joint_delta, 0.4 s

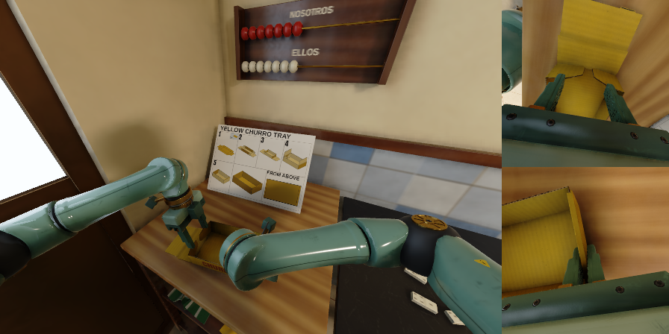R joints 94 8 -97 108 92 -119 -27, 485 13 780, 44 -9 -89, -20 -98 0, 8. L joints 84 45 -67 100 122 -112 -14, 538 198 820, -4 -21 -98, 98 -21 0, 62. Torso joints 188. Base. Camera 227 9 1243, 86 8 -51, 10 -100 0

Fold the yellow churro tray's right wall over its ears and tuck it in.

R500500500499500500499501 L490500502499488508492491 B500500500
